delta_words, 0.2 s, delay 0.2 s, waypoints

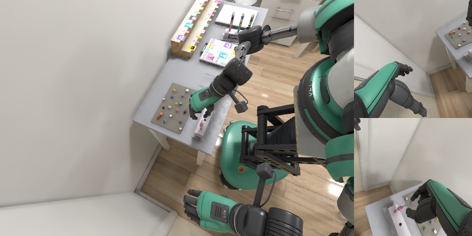R 36 566 244, 0 100 -9, -98 -1 -18, 11, tips 15 28 124, 15 65 125, 7 43 74, -10 40 65, -21 39 59. L 42 521 -38, 0 100 0, 98 0 -22, 96, tips 15 12 123, 21 -106 124, 4 -106 125, -13 -107 122, -28 -104 102. Base. Camera 1537, -9 92 39, 100 10 0

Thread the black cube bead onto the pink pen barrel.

R left 32 down 52 away 59 cw 17 tipright 1 close 1t500500500i500499500m500500501r500500500l500500500 L down 1 B500500500
